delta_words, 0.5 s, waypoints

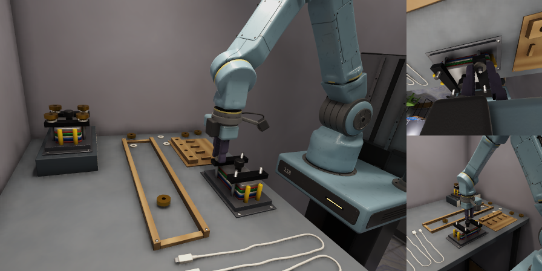R 70 238 515, 1 100 0, -40 0 92, 20. Camera 318, 4 34 94, 99 -11 0

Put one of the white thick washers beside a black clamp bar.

R tipaway 0 open 15
